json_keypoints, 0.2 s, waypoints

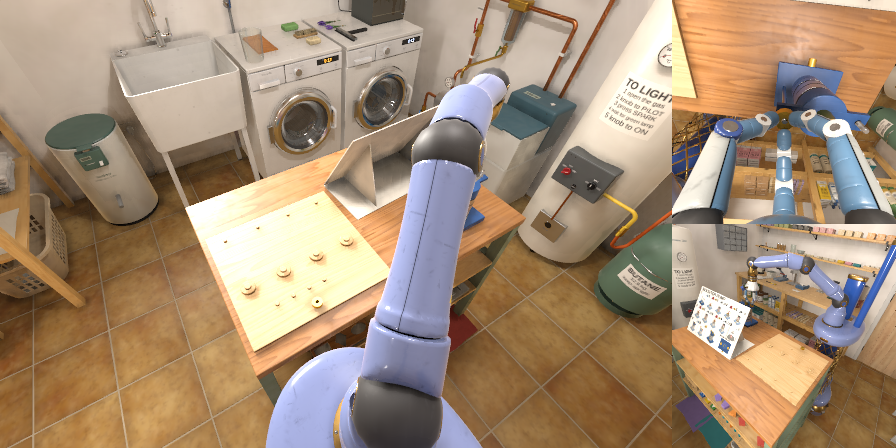R 434 -476 185, 0 0 -100, -33 -94 0, 15, tips 0 -15 147, 13 8 147, -14 8 147. Base. Head -29 49. Camera 9 113 755, 58 -32 -75, -48 -88 0
{"arm": {"points": [433.7, -475.4, 304.7, 439.9, -459.3, 184.6, 428.4, -492.1, 184.7], "thumb": [0.0, -15.3, 146.6], "index": [13.1, 7.6, 146.7], "middle": [-13.5, 8.1, 146.6]}, "base": [0.0, 0.0, 0.000], "head": [-0.499, 0.849]}

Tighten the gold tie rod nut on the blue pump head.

{"arm": {"points": [432.4, -477.4, 304.1, 423.6, -462.9, 184.1, 442.3, -491.6, 184.1], "thumb": [0.0, -15.2, 147.2], "index": [13.1, 7.8, 146.2], "middle": [-13.2, 7.9, 146.5]}, "base": [0.0, 0.2, 0.000], "head": [-0.496, 0.849]}
